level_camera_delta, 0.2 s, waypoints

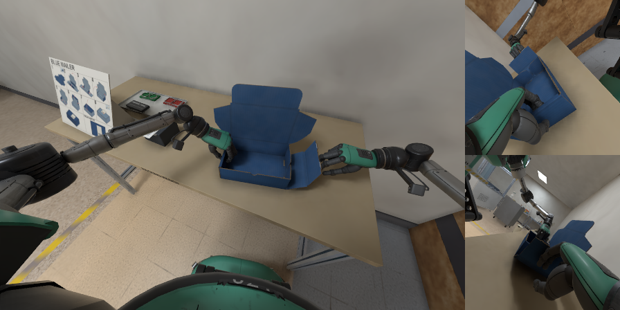R 298 443 294, -56 82 13, -80 -57 19, 26, tips 15 27 124, 24 67 125, 7 69 125, -10 40 66, -21 39 60. L -39 468 369, 12 99 3, -97 11 20, 8, tips 15 -37 121, 22 -60 124, 5 -59 123, -11 -43 56, -22 -42 51. Base. Head 10 45. Camera 1309, -1 77 64, 100 2 0

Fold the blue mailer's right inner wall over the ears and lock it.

R483485506500500500506t500497500i500503500m499505500r500500501l500500500 L498517499496500502492t501490497i500500500m500500500r500500503l501500501 B500500500
